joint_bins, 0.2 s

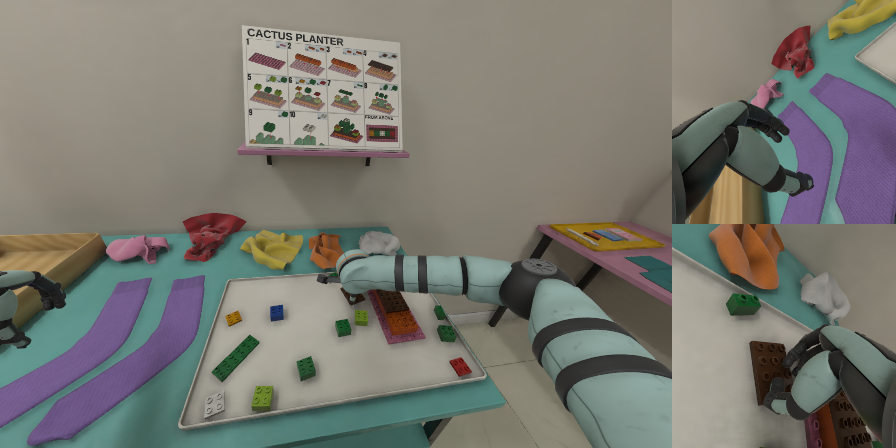R joints 87 54 -83 93 77 -95 130, 620 -214 11, 0 0 -100, 82 -57 0, 8, tips 14 25 90, 15 54 90, 5 36 62. L joints 137 98 -122 119 -120 63 -140, 521 337 186, 0 0 -100, -100 -8 0, 53, tips 13 -6 104, 18 -72 106, 3 -72 105. Torso joints 167. Base. Head -15 18. Camera 206 -23 505, 83 -24 -51, -25 -97 6

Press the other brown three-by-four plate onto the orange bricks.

128 128 128 128 128 128 128 0 129 132 126 129 125 126 128 128 126 128 128 128 128 128 128 128 168 128 128 128 128 128 128 128 128 128 128 128 128 128 128 128
